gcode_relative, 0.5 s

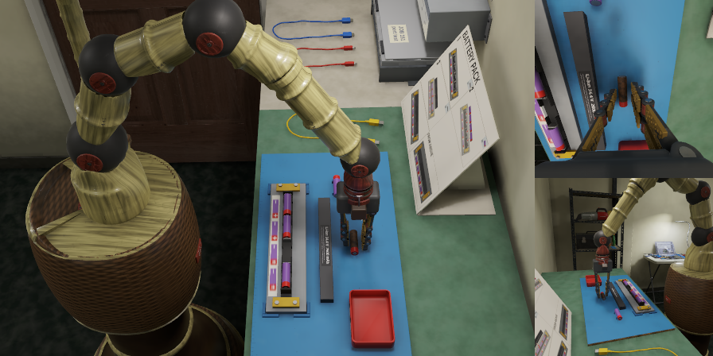R 589 2 39, 0 1 -100, 100 6 0, 30. Camera 557 -970 1320, -11 67 -74, 99 10 -6

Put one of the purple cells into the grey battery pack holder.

G91 G1 X-6.2 Y18.6 Z32.8 A0.0 B0.0 C0.0 S33.0
